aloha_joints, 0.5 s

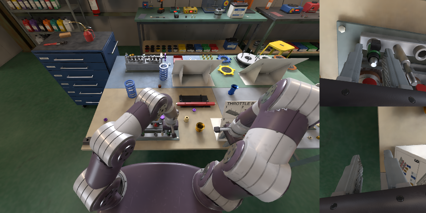R joints 38 6 41 112 1 21 44, 288 -365 935, 0 1 -100, 99 12 0, 38. L joints -37 42 32 80 0 26 36, 394 -67 837, 0 0 -100, 2 100 0, 35. Torso joints 736. Base. Head 0 52. Camera 17 -2 1604, 61 0 -79, 0 -100 0
[-0.651, 0.725, 0.565, 1.391, 0.008, 0.459, 0.621, 0.37, 0.663, 0.112, 0.708, 1.955, 0.013, 0.369, 0.775, 0.40, 0.736, 0.000, 0.000, 0.000, -0.001, 0.908]

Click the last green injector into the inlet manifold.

[-0.608, 0.471, 0.530, 1.550, 0.007, 0.590, 0.579, 0.37, 0.661, 0.112, 0.708, 1.955, 0.012, 0.369, 0.777, 0.40, 0.736, 0.000, 0.000, 0.000, 0.001, 0.908]
